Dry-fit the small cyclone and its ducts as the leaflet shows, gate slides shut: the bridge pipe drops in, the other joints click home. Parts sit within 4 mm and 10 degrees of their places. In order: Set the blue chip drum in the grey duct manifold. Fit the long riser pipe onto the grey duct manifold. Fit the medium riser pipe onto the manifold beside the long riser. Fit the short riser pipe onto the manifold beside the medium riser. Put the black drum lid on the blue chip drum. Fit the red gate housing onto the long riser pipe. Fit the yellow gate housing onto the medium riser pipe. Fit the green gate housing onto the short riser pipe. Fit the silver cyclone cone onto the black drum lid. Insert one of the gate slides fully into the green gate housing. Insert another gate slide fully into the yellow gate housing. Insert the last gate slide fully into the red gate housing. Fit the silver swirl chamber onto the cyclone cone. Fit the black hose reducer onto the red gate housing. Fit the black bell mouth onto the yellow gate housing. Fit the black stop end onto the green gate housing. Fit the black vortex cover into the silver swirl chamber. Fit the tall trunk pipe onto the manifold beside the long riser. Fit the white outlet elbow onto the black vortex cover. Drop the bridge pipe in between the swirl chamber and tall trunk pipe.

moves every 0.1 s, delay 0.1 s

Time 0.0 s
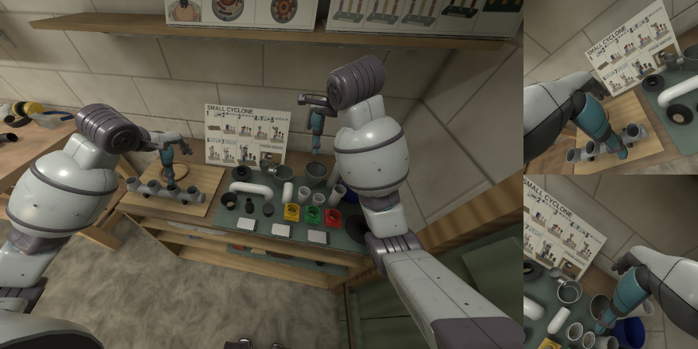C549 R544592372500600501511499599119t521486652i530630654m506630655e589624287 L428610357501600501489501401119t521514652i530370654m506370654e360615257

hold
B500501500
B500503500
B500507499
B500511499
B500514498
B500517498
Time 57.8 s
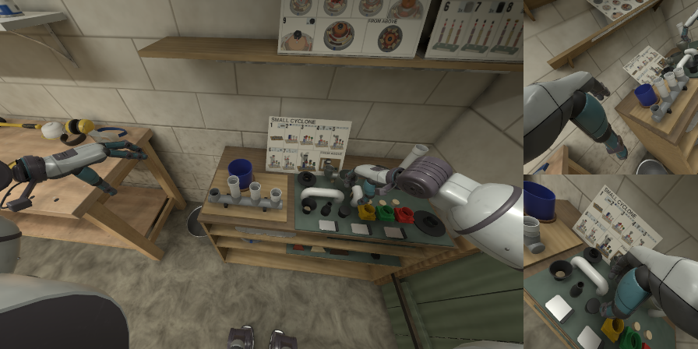C549 R594640347499600501482499598062t521517653i530599655m505599654e664582228 L391604343525591534447542427119t521514652i530370654m506370654e361624210

R556508493499508500500
R556509494500507500500
R556512494500507499500
R556514494500507499500
R555514494500507500500
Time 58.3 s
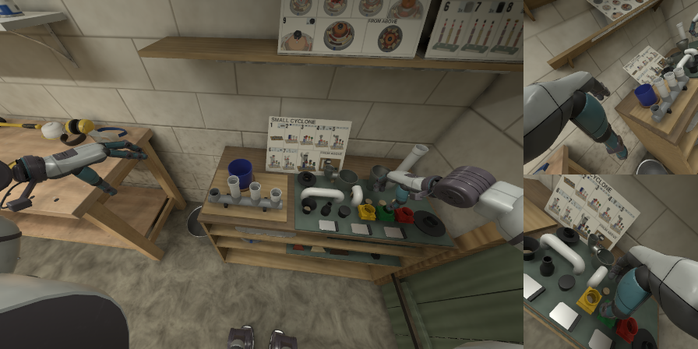C549 R623645344500600500495500600062t521517653i530599655m505599654e670563217 L391604343525591534447542427119t521514652i530370654m506370654e361624210

R555514494500508500500
R555515494500508500500
R555516493500507499500
R555515494500507499500
R555515494500507499500
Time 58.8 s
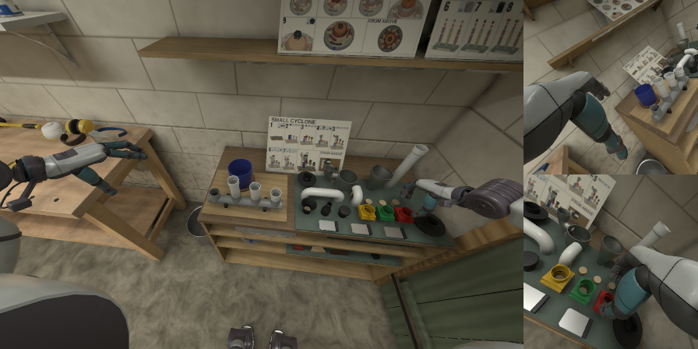C549 R652653341499600500508500600062t521517653i530599655m505599654e671552212 L391604343525591534447542427119t521514652i530370654m506370654e361623210

R556514494500508499500
R555515493500508499500
R552517494500507500500
R546520495500506500500
R531522496500504499500
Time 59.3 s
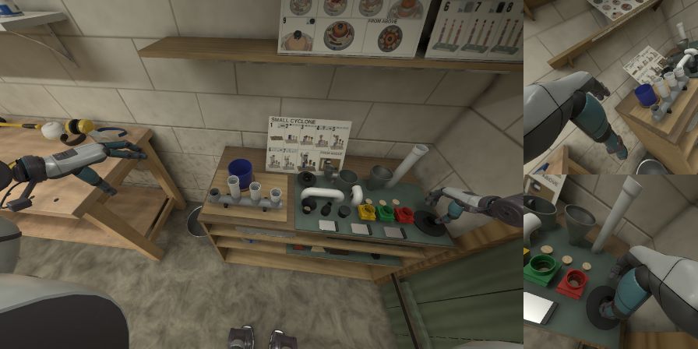C549 R680661338499600500521500598062t521517653i530599655m505599654e671551212 L391604343525591534447542427119t521514652i530370654m506370654e361623211

R515522498500502499500
R504514500
hold
hold
R500500500
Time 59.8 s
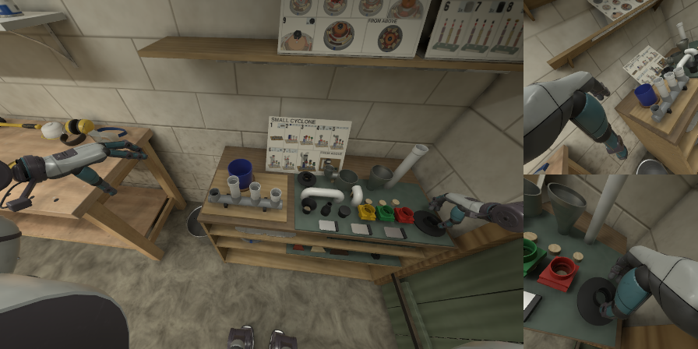C549 R686668337500600500524500597062t521517653i530599655m505599654e671558212 L391604343525591534447542427119t521514652i530370654m506370654e361623210

hold
R500501500
R499505498
R499510496
R499515496
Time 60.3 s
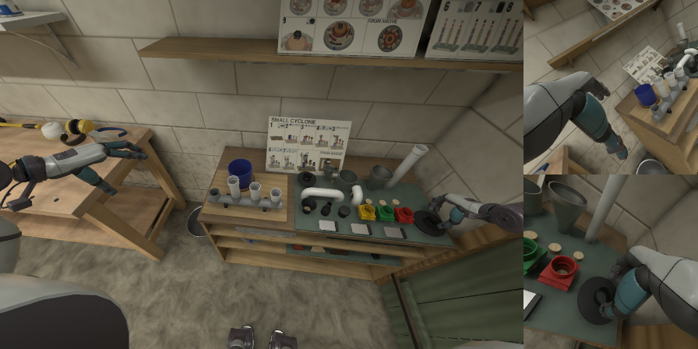C549 R686670337500600500524500597062t521517653i530599655m505599654e670558212 L391604343525591534447542427119t521514652i530370654m506370654e361623210

R500516498t500502500i500498500m500499500
R500516499t500505500i500495500m500495500
R500513499t500509500i500492500m500492500
R500508499t500511500i500490500m500490500
Rt500506500i500498500
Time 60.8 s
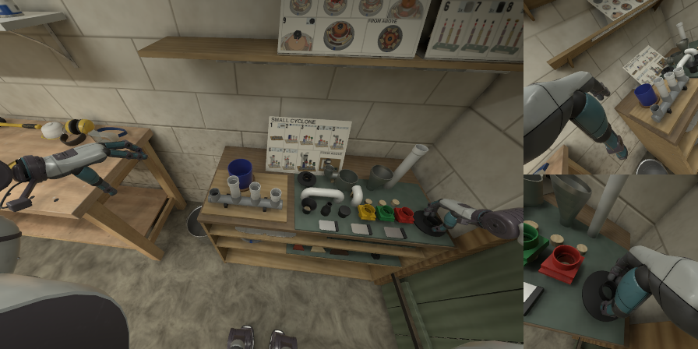C549 R685677336500600500524500597049t522523653i530592655m506593654e670563213 L391604343525591534447542427119t521514652i530370654m506370654e360623210

Rt500506499i500496499m500499500
Rt501519496i500487497m500497499
Rt503531491i499478494m501493497
Rt503531490i499477494m501491497
Rt504533490i499473493m501488497
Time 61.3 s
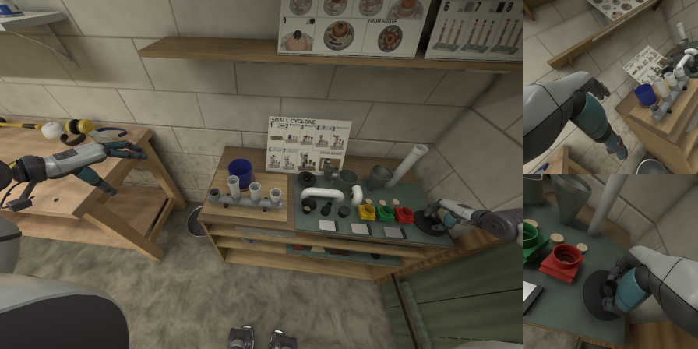C549 R686677336500600500524500597038t521530652i530590654m506588653e670564213 L391604343525591534447542427119t521514652i530370654m506370654e360623210

hold
R500498500
R500490500t504534489m500490497
R499480501
R497468501t504532490i499476493m500491497
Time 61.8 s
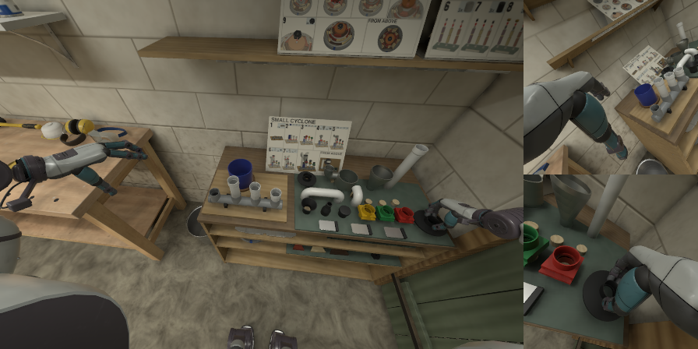C549 R686675336500600500524500597038t521530653i530589654m506587654e670562213 L391604343524591534447542427119t521514652i530370654m506370654e360623210

R492461502
R483455505500499500500t504530491i499477494
R472456508500497500500
R461462511500496500500
R454470513500496501500m501492497
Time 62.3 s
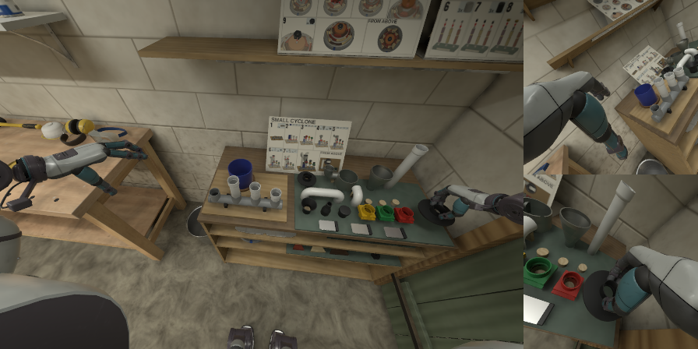C549 R677654338501600501521499598038t521530653i530589655m505587654e671547211 L391604343524591534447542427119t521514652i530370654m506370654e361623211

R449477515500495501500
R448481515499495500500
R447485515499495500500
R447487516500495501500
R446491516500495501500e497531513
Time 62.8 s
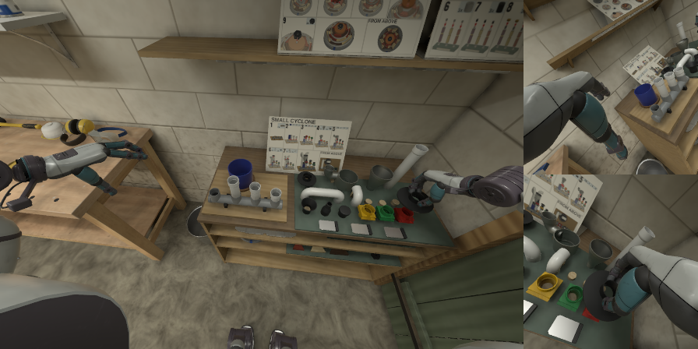C549 R650643346501600500513500599038t521530653i530589655m506587654e671551213 L391604343524591534447542427119t521514652i530370654m506370654e360623210

R446494516500496500500
R445497516500495500500
R444498515500495501500
R445499515500495501500
R445499516500495500500
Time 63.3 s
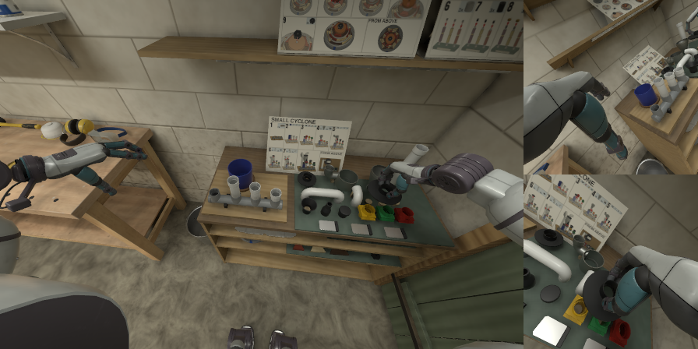C549 R622641354500600500505500600038t521530653i530589655m506587654e668570221 L391604343524591534447542427119t521514652i530370654m506370654e360623210

R445499516500495500500
R445498516500495500500e482535532
R445499515500495500500t505530491e480532534
R445498516501495500500e478532535
R444500515500495500500e475532536
